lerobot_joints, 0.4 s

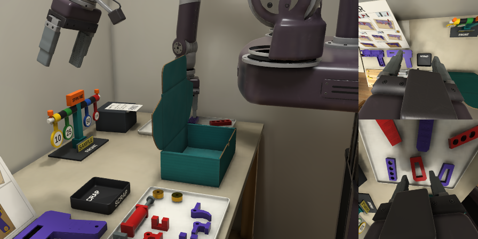R joints 23 50 29 93 -1 8 50, 391 -332 888, 1 -1 -100, -95 -30 0, 56. L joints -7 15 22 103 -26 20 17, 507 169 1143, 38 11 -92, -18 -97 -19, 79. Torso joints 852. Base. Camera 25 865 1276, 29 -90 -31, -95 -31 0
{"right_j1.pos": 23.3, "right_j2.pos": 49.9, "right_j3.pos": 28.7, "right_j4.pos": 93.2, "right_j5.pos": -0.9, "right_j6.pos": 7.7, "right_j7.pos": 49.8, "right_grip.pos": 60, "left_j1.pos": -6.9, "left_j2.pos": 14.8, "left_j3.pos": 22.1, "left_j4.pos": 103.3, "left_j5.pos": -26.3, "left_j6.pos": 20.1, "left_j7.pos": 17.4, "left_grip.pos": 84, "t1.pos": 852.0, "forward.pos": 0.0, "left.pos": 0.0, "turn_left.pos": 0.0}

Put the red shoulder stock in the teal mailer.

{"right_j1.pos": 23.4, "right_j2.pos": 58.7, "right_j3.pos": 29.4, "right_j4.pos": 86.4, "right_j5.pos": -2.0, "right_j6.pos": 4.8, "right_j7.pos": 50.8, "right_grip.pos": 60, "left_j1.pos": -6.9, "left_j2.pos": 14.7, "left_j3.pos": 22.1, "left_j4.pos": 103.3, "left_j5.pos": -26.3, "left_j6.pos": 20.1, "left_j7.pos": 17.5, "left_grip.pos": 84, "t1.pos": 852.1, "forward.pos": -0.2, "left.pos": 0.0, "turn_left.pos": 0.0}
